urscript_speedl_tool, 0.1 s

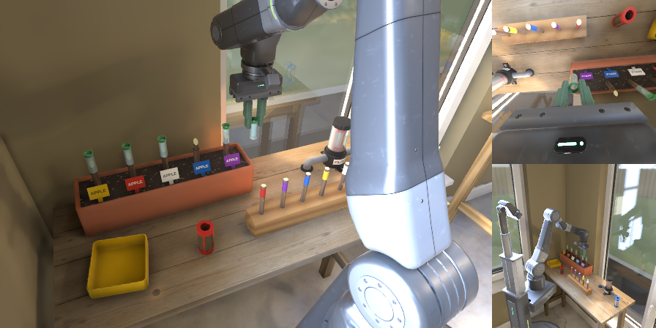R 37 437 696, 0 100 0, -91 0 -40, 20. Base. Camera 684, 3 63 77, 100 -4 0

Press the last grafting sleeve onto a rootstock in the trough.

speedl(in_tool([-0.153, 0.236, -0.021, 0.00, 0.00, 0.00]), a=5)
rq_move(229)
set_base([0.000, 0.000, 0.00])
